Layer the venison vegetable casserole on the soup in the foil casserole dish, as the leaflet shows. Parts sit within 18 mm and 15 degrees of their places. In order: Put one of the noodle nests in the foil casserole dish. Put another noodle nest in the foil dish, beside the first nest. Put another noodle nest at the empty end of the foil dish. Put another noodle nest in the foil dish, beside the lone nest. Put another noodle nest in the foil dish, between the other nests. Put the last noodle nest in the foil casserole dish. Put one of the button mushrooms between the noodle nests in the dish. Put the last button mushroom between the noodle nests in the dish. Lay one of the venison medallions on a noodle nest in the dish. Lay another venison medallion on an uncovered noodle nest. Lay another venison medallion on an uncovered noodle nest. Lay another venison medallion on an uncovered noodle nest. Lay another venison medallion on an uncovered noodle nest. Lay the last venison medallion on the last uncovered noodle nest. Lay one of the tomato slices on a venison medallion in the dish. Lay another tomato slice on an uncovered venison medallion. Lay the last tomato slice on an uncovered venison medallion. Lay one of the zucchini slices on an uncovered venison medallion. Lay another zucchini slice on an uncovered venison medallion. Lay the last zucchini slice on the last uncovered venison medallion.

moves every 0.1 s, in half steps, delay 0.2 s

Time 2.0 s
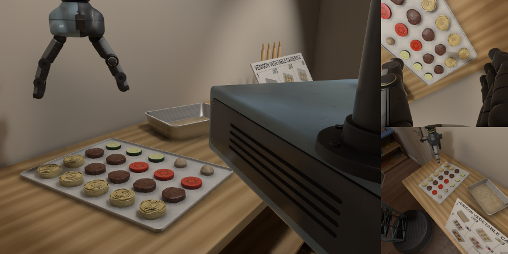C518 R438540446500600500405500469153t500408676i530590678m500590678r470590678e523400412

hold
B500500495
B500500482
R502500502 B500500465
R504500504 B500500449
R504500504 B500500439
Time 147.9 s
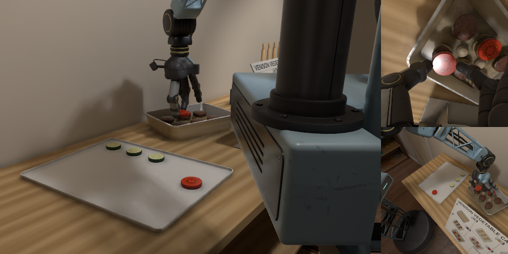C518 R491577536501600504533496594045t500465676i530619662m500533678r470614665e529435452

hold
R502504500
R500500500
hold
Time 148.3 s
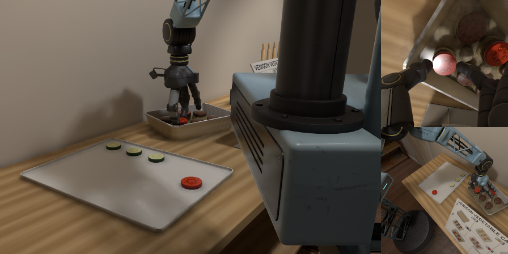C518 R491583535502600504533496594044t500465676i530619662m500533678r470614665e528439453

hold
R500500500t500501500m500499500
R500502500t500499500m500501500
hold
Rt500498500m500501500
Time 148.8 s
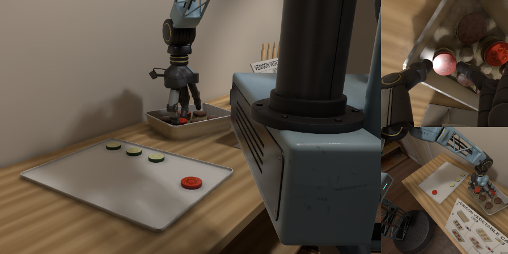C518 R491584535501600504533496594044t500465676i530619662m500533678r470614665e528439453

R502496500m500501500
R502488500500498500500m500501500
R501466496500496500500t500495500i500501499m500505500r500503498
R502446483500494500500t500492500i500503497m500508500r500507495
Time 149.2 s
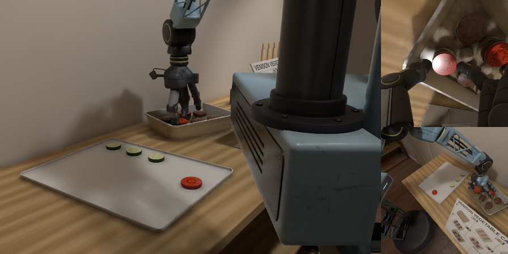C518 R491584535501600504533496594048t500464676i530619662m500534678r470614665e528439453

R506442452500490500500i500505496m500506500r500508494e522434468
R509454420498484500500r500507495
R510478399498480500500t500498500r500504496
R510496391498480500500i500505496r500502498
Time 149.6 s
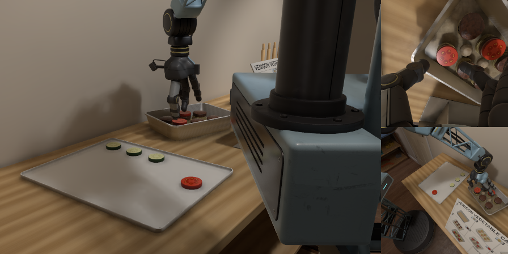C518 R492576533501600505530495595058t500459676i530618663m500540678r470618662e531430449

R510510387498480498500
R512514391496480499500r500502499
R512516391496480501500i500501499
R512516391496480501500
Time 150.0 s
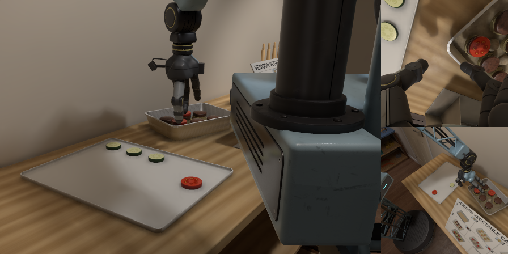C518 R494573510500600504515496599062t500456676i530624658m500541678r470624658e533417441

R510516389498480498500
R508516390498480498500
R510516391498480498500
R512516391496480501500
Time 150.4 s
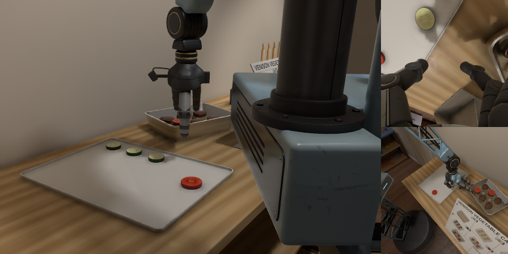C518 R496576490500600503502497600062t500456676i530625657m500541678r470625657e533410434

R510516391496480501500
R510518391498480498500
R510522391498480498500
R509528395498482498500
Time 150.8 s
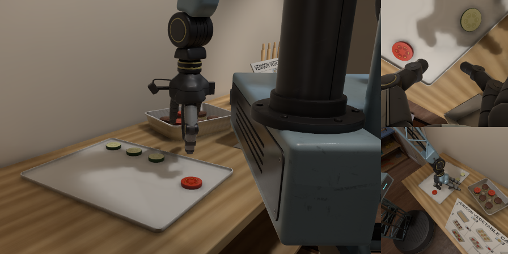C518 R499580465499600502486498599062t500456676i530625657m500541678r470625657e531405428

R511540420498484498500
R506546445498488500500
R502532473498494500500
R502512491
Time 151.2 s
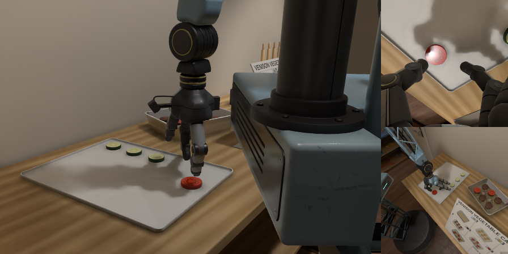C518 R501585445500600501473499596062t500456676i530625657m500541678r470625657e523405422

hold
hold
R500510502500506500500
R502522502500510500500
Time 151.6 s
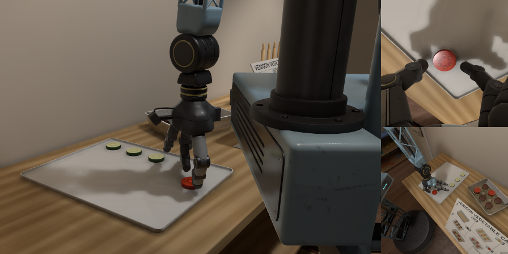C518 R501590441500600501471499596062t500456676i530625657m500541678r470625657e520407423

R502524500500508500500
R500516500
hold
R500502500
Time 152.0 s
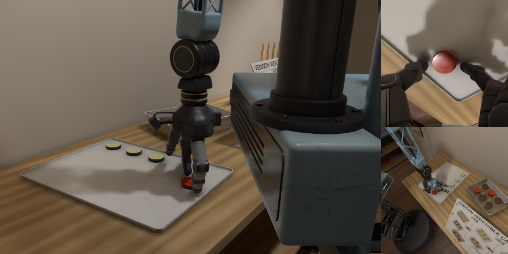C518 R501592441500600500475500597062t500456676i530625657m500541678r470625657e518410425

hold
hold
Rt500503500m500497500
Rt500507500m500494500
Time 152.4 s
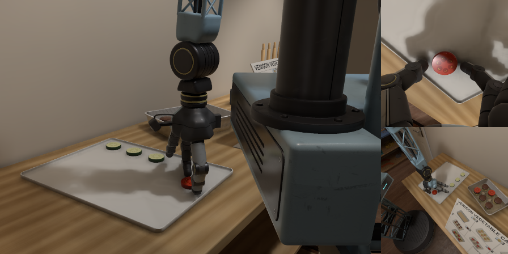C518 R501593441500600500475500597062t500456676i530625657m500541678r470625657e518411425

Rt500510500m500490500
Rt500512500m500490500
Rt500503500i500498502m500497500r500498501
Rt500502499i500495504m500498499r500496503
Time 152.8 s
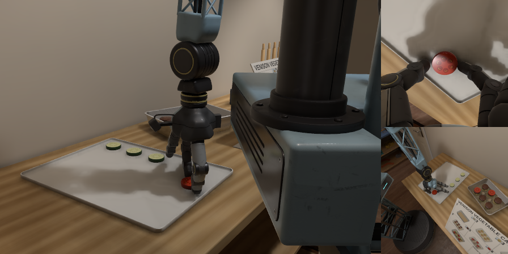C518 R501593441500600500475500597050t500461676i530625657m500534678r470625657e518411426

Rt500503499m500496499r500494505
Ri500496504r500494505
Ri500494504r500494505
Ri500494504r500495504
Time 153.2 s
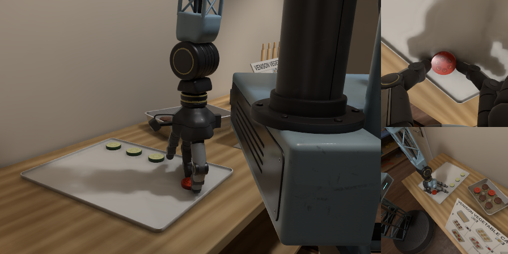C518 R501593441500600500475500597046t500463676i530620661m500532677r470620661e518411426

hold
Ri500499501
R498498502
R498494502
R500488500
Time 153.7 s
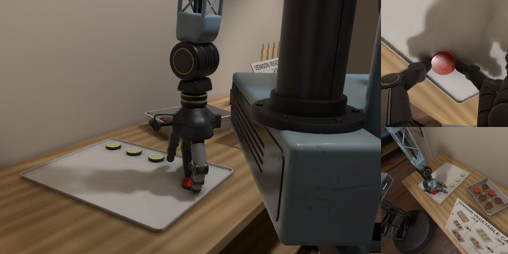C518 R501593441500600500475500597046t500463676i530614665m500531678r470614665e518411426

R500474508500496500500
R501456524500488500500
R502450553500478500500
R502456584502470500500
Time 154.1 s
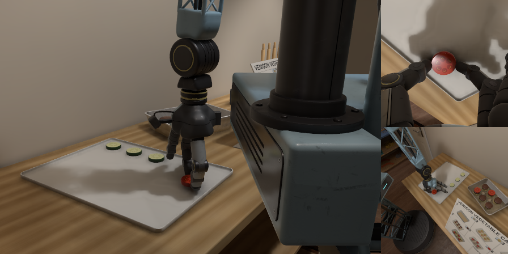C518 R501591442500600500474500597045t500463676i530614665m500532678r470614666e519409424

R503470606502466500500e578502546
R504480616500464500500e581516558
R508486617500464502500
R507490615500464502500
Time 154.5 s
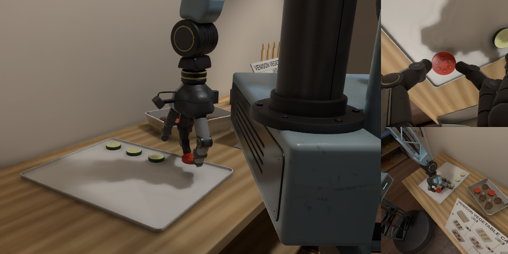C518 R501582457500600501456499590045t500464676i530614665m500532678r470614666e532405428

R507492615502464502500
R512492616502464502500
R516490615502464502500
R518490615500464502500
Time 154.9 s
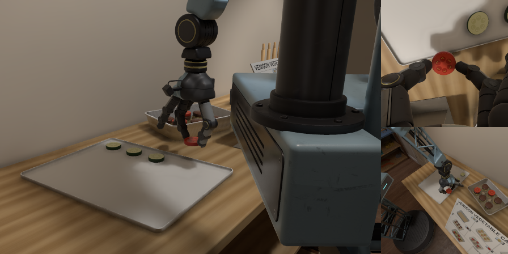C518 R502580480499600501434498575045t500464676i530614665m500531678r470614666e546411440

R520492614500464502500
R524492616502464502500
R527492613502464502500
R529490612502464502500
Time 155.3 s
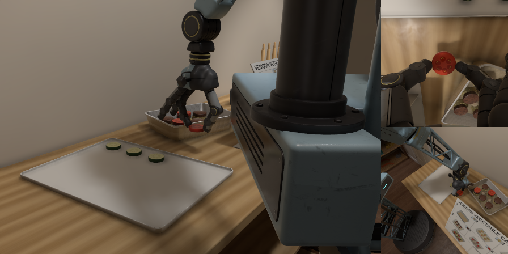C518 R506578504498600501417498556044t500464676i530614665m500531678r470614666e559420450

R531492612502464502500
R533492611502464502500
R537492609502464502500
R537494611502464502500e535574537
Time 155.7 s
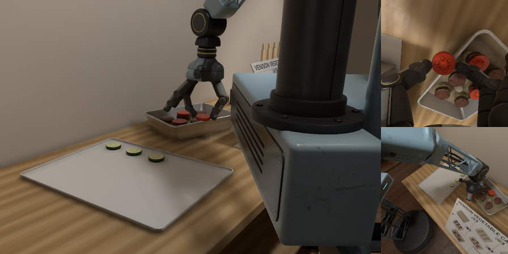C518 R511576527497600500405497532044t500464676i530614665m500531678r470614666e569432458

R535500603502466502500e526578535
R529508586502472500500e513574530
R521510559502482500500e502552520
R508506527502492500500
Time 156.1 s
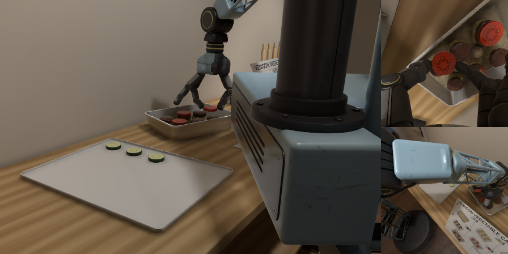C518 R518575549495600500400496507044t500464676i530614665m500531678r470614666e576447466

hold
hold
hold
R502518500
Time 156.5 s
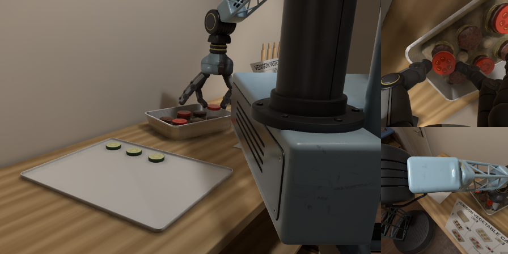C518 R521576557496600499400496498044t500464676i530614665m500531678r470614666e576454469

R502536502
R502540502
R500528502
R502510498
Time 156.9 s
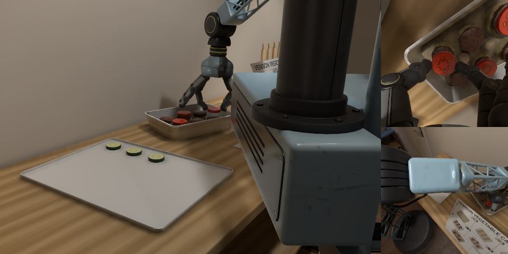C518 R521580557496600500400496499044t500464676i530614665m500531678r470614666e576456469

hold
R500500500
hold
R500500500m500498500
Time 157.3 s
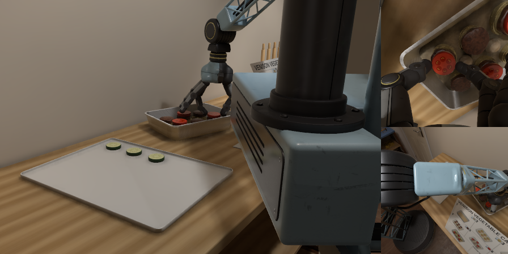C518 R522584557496600500400496499044t500464676i530614665m500531678r470614666e576458470

Rt500501500m500499500
R502502500t500499500m500501500
R500502500
Rt500498500m500501500
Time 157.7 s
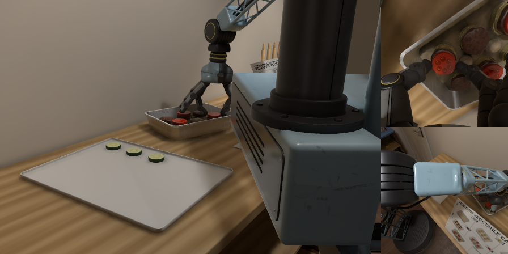C518 R522584557496600500400496499045t500464676i530614665m500532678r470614666e575458470

R500496500m500501500
R500486498
R497462495500498500500t500496500i500501500m500505500r500501500
R490442484t500497500i500505496m500506500r500505496
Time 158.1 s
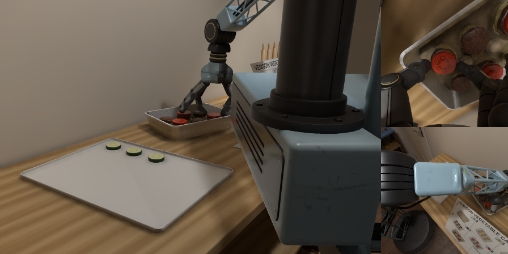C518 R521584557496600500400496499047t500462676i530614665m500533678r470614666e575458470

R473440453500498500500i500507494r500507494
R455458420500496500500r500508494
R443482402500496498500t500499500i500504496r500506495
R440500399498496498500r500504497e478448476
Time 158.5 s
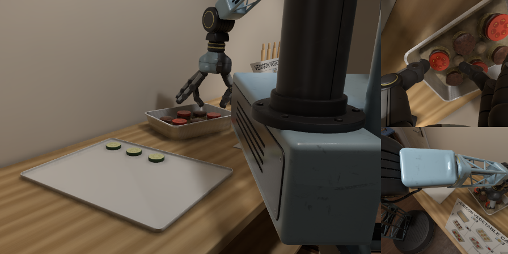C518 R518574551496600500400496497055t500460676i530616664m500538678r470619661e576449467

R440514399498496498500e475460481
R440518399e469464480
R438516397500496498500i500506495e463466480
R440518397e459470481
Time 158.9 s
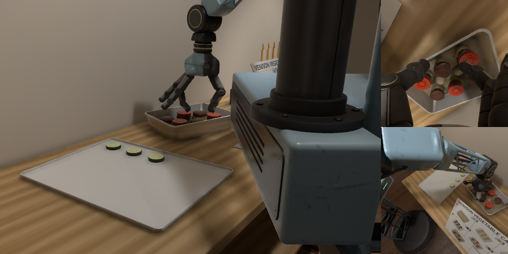C518 R508574533497600500400497495056t500459676i530615665m500539678r470625657e572437461

R440518399498496498500e454472480
R442518398i500505495e450474478
R440516399500496498500i500505496e446476479
R440518399500496498500e444478478
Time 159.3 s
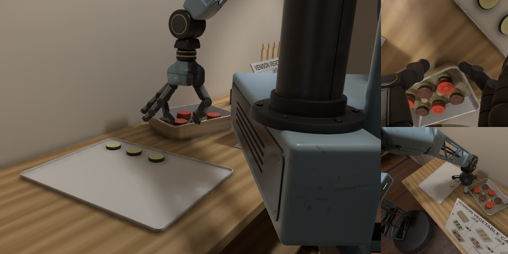C518 R494578509498600500400498492056t500459676i530617664m500539678r470624657e563430457

R440522399500496500500i500505496
R445530402498496500500i500505495
R454540422i500504496
R470546447500498498500i500504496
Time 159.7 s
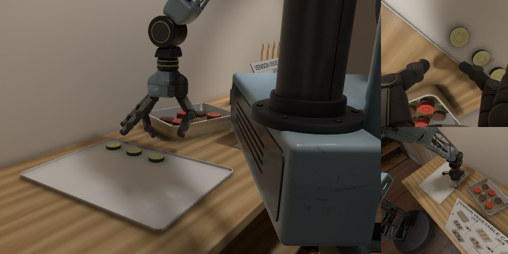C518 R483581491499600501400499490056t500459676i530621661m500539678r470624657e551425452

R486534474500498498500i500503497
R494512491
hold
Ri500503497
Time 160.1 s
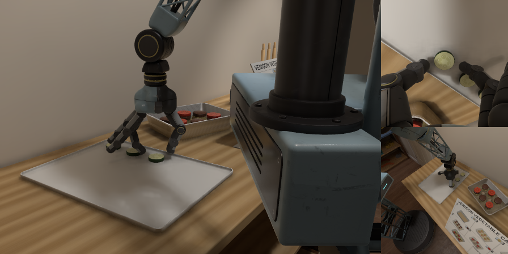C518 R476589479500600500401500488056t500459676i530621661m500539678r470624657e540427451

R500502500
R502512502i500503497
R502522502i500503497
R500524502i500506494
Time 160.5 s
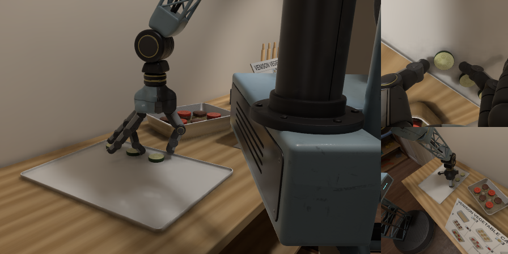C518 R476589479500600500401500488056t500459676i530619662m500539678r470624657e540428451

R498516500
hold
R502502500
hold
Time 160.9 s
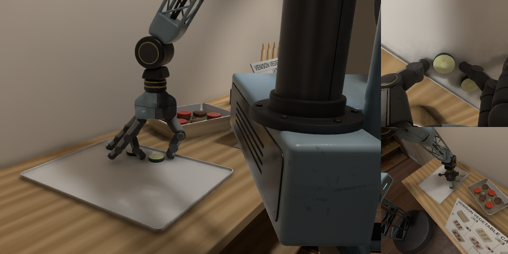C518 R476594479500600500401500488056t500459676i530618662m500539678r470624657e539430452

hold
Rt500503500m500497500
Rt500506500m500494500
Rt500510500m500490500
Rt500511500m500489500
Rt500502500i500505496m500497500r500499501
Rt500501500i500503498m500498500r500497503
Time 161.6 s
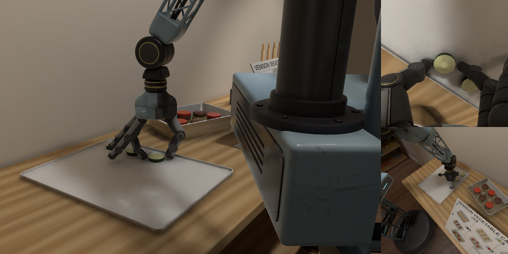C518 R476594479500600500401500488047t500463676i530619662m500533678r470624657e539430452

Rt500503499i500501499m500496499r500496504
Ri500498501r500496503
Ri500498502r500497503
Rt500503500i500496503
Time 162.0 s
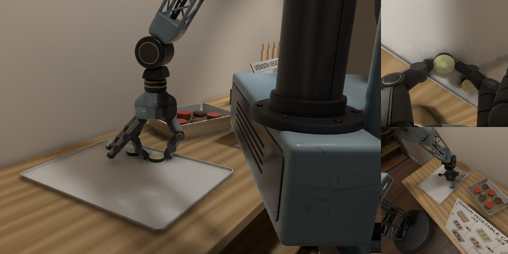C518 R476593479500600500401500488040t500466676i530621661m500530678r470622659e539430452

Ri500495504
Ri500497502
R500498500i500498502r500499500
R500494500
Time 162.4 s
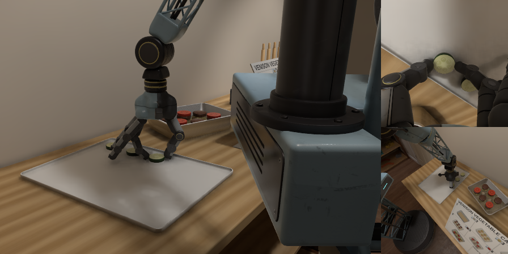C518 R476593479500600500401500488040t500467676i530616664m500530678r470618662e539430452

R500488500i500499500r500498502
R502472502500498502500i500503498r500496503
R503450505500494502500
R510436528500484500500r500501499
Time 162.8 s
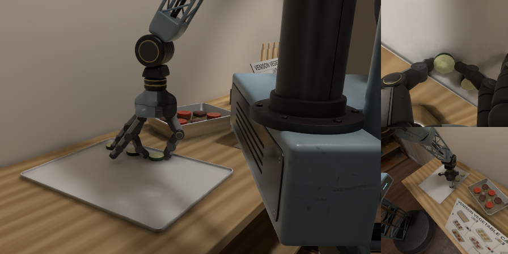C518 R476592479500600500401500488039t500467676i530613667m500530678r470618663e539430452

R521436559498474500500
R532452587498468500500
R539470602498466502500
R538484606500464502500e568544540
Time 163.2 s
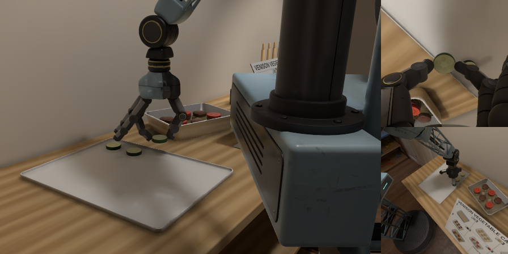C518 R479580487499600500403499475039t500467676i530616664m500530678r470614666e547425451

R539492608500466500500
R541496608500466500500
R540496606500466502500
R538496606500466502500
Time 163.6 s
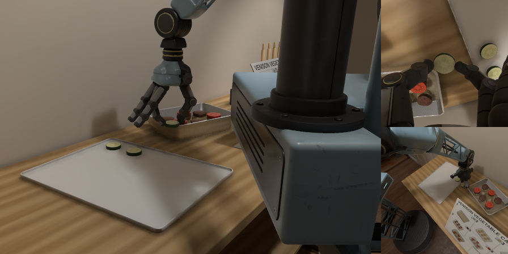C518 R486577506498600499411498454039t500467676i530616664m500530678r470615665e561432458

R538496606500466502500
R538498606500466500500
R538496606500466500500
R541496608502466500500e508570525
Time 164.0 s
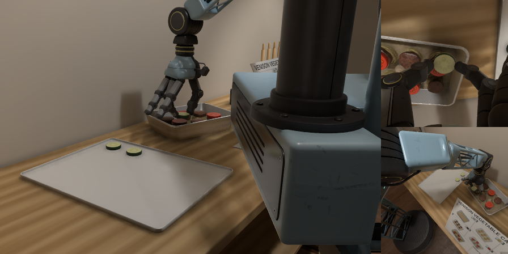C518 R494576528498600498425497434039t500467676i530616664m500530678r470615665e569445465

R541496608502466502500e503574524
R537498602502466500500e490576521
R532498597502468500500
R529502592502470500500
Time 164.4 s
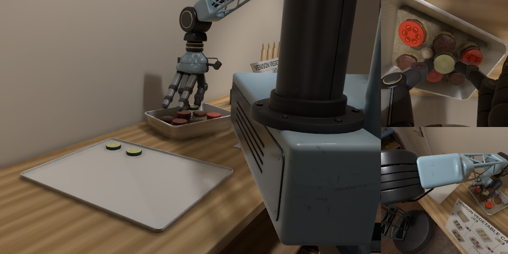C518 R503575553498600496446495416039t500467676i530616664m500530678r470615665e571459470

R529508582502474500500
R522512563502478500500
R510510535
hold
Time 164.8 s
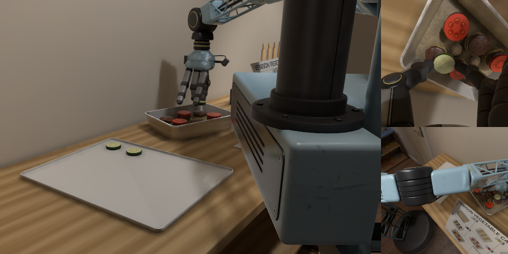C518 R509575569498600495463495407039t500467676i530616664m500530678r470615665e564477474

hold
hold
hold
R500518500
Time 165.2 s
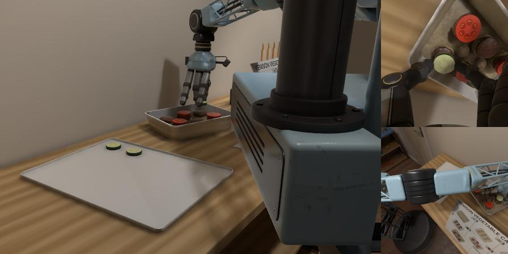C518 R510576573498600496468495406039t500467676i530616664m500530678r470615665e560482474

R500534502
R498540502
R498528502
R500512500
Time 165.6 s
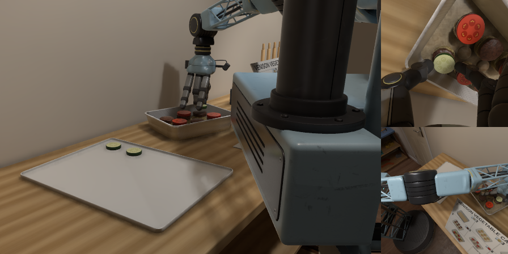C518 R510581573499600496467496406039t500467676i530616664m500530678r470615665e560484474

hold
hold
R500502500t500501500i500501499m500498500r500502499
Rt500501500i500501500m500499500r500501500
Rt500499500m500501500
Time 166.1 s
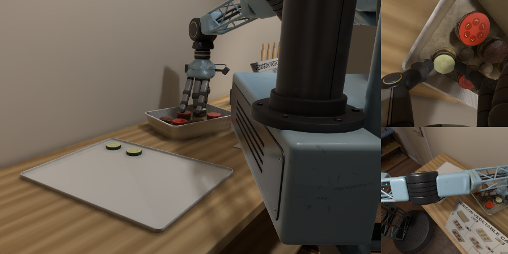C518 R510584573499600496467496406039t500467676i530616664m500530678r470615665e559487474

Ri500501499
R500496500t500498500i500500501m500501500
R500488498t500500499i500498502m500499500
R499466494500504500500t500497500i500501500m500503500r500502499
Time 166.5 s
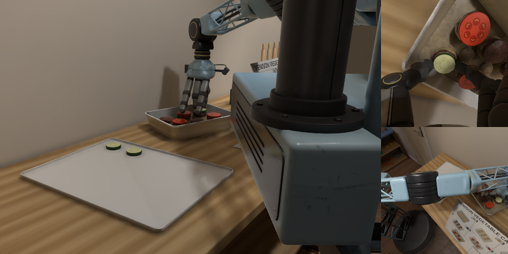C518 R510584573499600496467496406041t500466676i530616664m500531678r470615665e559487474

R493446489500510500500t500494500i500505495m500507500r500506495
R478440466500520500500t500493500m500508500r500508494
R464452440500528500500i500505496r500507494e537414490
R454470422500534500500r500505496e536414486
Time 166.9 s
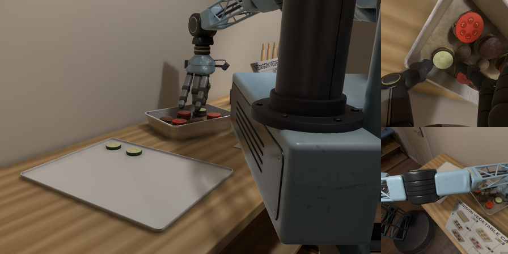C518 R509578573499600496464496407047t500464676i530616665m500534678r470616664e560481474

R450486413500536500500i500505496e523424485
R445500408498538500500i500505495
R444506408498538500500i500505496
R444508408498538500500i500505496r500501499
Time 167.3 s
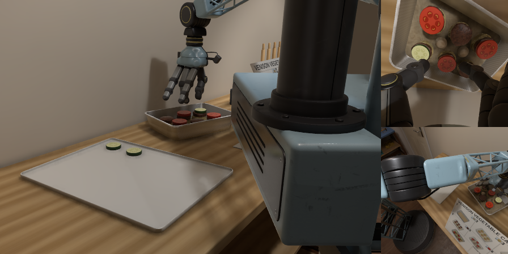C518 R501571558498600498444497417057t500459676i530620661m500539678r470623658e566464471

R443508408500536500500
R443508408500536500500i500503497
R443508408500536500500
R444508408498538500500
